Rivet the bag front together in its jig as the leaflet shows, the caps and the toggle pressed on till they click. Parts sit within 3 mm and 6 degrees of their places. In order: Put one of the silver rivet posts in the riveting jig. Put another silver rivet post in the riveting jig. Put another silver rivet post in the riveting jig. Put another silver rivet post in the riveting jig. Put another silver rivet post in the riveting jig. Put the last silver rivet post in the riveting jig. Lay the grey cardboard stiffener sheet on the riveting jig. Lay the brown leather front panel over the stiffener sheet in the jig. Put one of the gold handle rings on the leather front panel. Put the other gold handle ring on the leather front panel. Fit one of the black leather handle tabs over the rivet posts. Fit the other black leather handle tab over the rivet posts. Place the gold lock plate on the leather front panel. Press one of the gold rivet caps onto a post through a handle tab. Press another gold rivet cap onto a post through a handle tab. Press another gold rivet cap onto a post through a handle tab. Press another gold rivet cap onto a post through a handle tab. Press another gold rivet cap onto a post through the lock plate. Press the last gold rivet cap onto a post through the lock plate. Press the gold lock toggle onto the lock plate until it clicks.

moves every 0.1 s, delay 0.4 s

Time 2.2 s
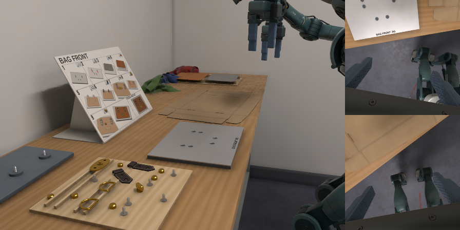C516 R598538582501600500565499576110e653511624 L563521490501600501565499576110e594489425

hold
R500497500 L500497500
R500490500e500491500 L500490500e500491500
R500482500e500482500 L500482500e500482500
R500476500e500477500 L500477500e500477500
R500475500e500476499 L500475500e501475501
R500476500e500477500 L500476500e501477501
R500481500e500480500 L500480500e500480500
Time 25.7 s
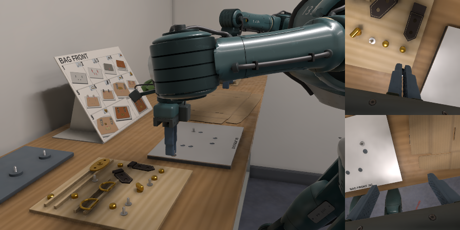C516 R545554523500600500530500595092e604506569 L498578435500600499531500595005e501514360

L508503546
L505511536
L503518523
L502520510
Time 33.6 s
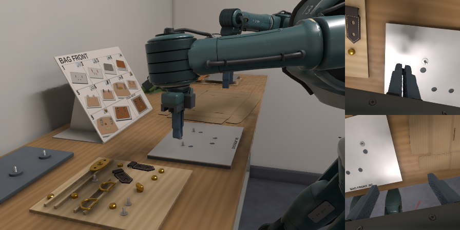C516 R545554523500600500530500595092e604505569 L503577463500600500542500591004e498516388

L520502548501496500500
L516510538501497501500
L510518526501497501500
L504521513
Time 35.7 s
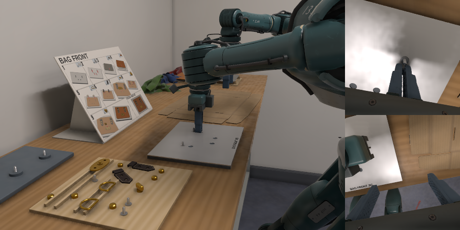C516 R545554523500600500530500595092e604506569 L520588503500600500531500595004e514523428

L500498500
L500493500
L500486499
L498477494e492485493
L494472487500500500505
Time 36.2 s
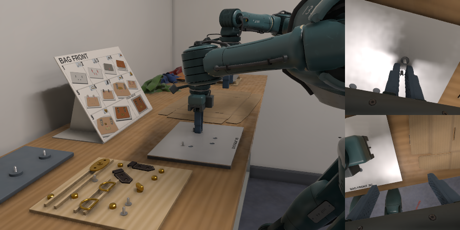C516 R545554523500600500530500595092e604506569 L520589503500600500531500595011e514524428

L488479472
L483491457
L480498450
L479499449e480496449
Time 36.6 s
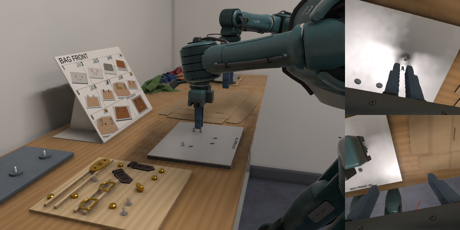C516 R545554523500600500530500595092e604506569 L520583502500600500531500595011e513520427

L479500449
L479501449
L480501450
L480501450
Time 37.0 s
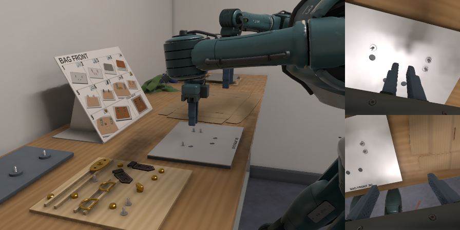C516 R545554523500600500530500595092e604506569 L513577486500600501531500595016e504518411

L480500449e499494450
L480500450
L479500449
L480500449
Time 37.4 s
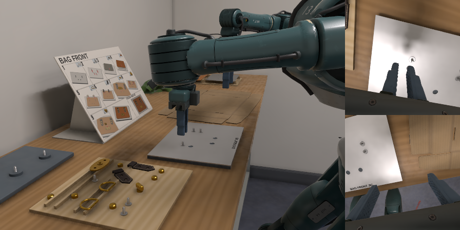C516 R545554523500600500530500595092e604506569 L504577465500600501531499595016e498517389

L480500450
L480500450
L480500449e517495459
L480500449e518494463
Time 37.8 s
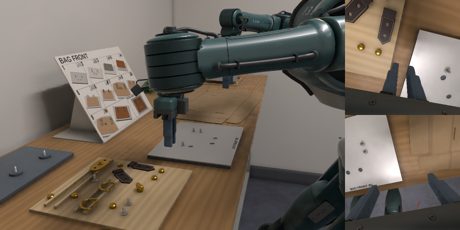C516 R545554523500600500530500595092e604506569 L495577443500600501531499595016e499515368

L480500449e519494466
L480501450
L481500452
L483501455
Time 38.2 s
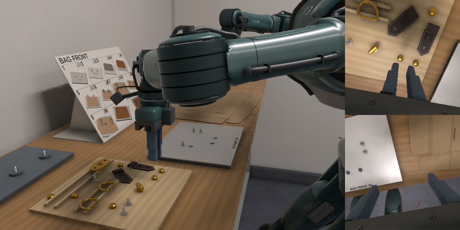C516 R545554523500600500530500595092e604506569 L487577422500600501531499595016e505514349

L485504461
L488507471
L493511482
L497513492
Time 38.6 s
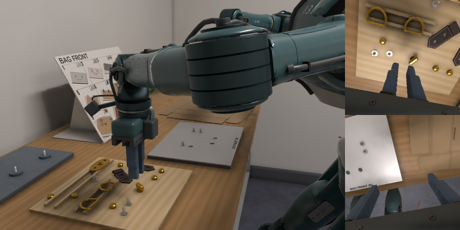C516 R545554523500600500530500595092e604505569 L478577401500600501531499595016e514512335

L499510498
L499504500499500500500
hold
hold
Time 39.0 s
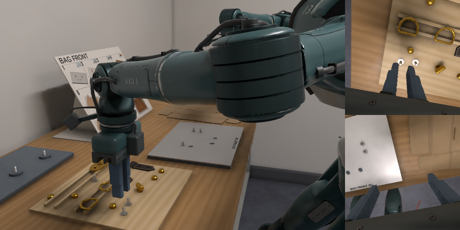C516 R545554523500600500530500595092e604505569 L473580388500600501531499595016e519513329

L500505501
L500511502
L500514502
L500512501
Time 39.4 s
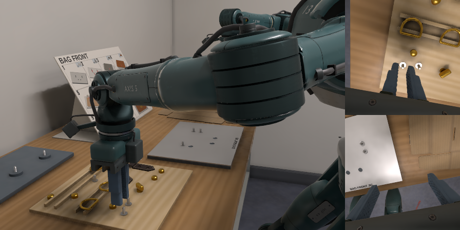C516 R545554523500600500530500595092e604505569 L473583388500600500531500595016e519513330

L500509500
L500506500
hold
hold
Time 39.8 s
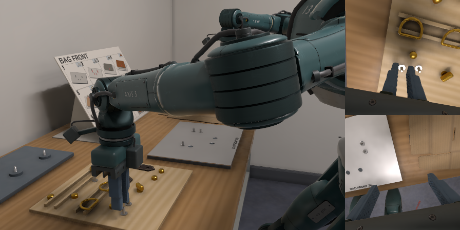C516 R545554523500600500530500595092e604505569 L473586388500600500531500595016e518515330

L500500499500500500484
hold
L500500500
hold
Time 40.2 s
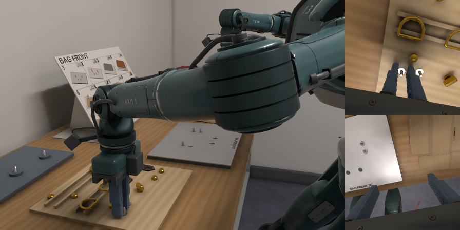C516 R545554523500600500530500595092e604505569 L473589388500600500531500595016e518516331

hold
hold
hold
hold
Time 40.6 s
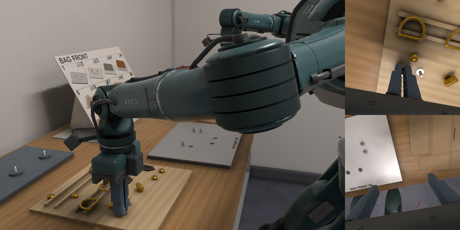C516 R545554523500600500530500595092e604505569 L473589388500600500531500595005e518516331

L500492500e500494499
L501483501e501490497
L503474506
L506471514
L512479530
L519492544
